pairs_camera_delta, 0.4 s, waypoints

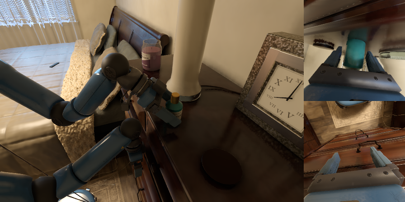R -74 273 657, -1 80 61, -34 -57 75, 94. L 75 35 465, 78 58 25, 19 -59 78, 74. Camera 1628, 1 -80 -61

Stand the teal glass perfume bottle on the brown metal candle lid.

R: position x=+0 y=+0 z=+0 | L: position x=+0 y=+0 z=+0 rotation rx=+0.0 ry=+0.1 rz=-0.2 grip=-34
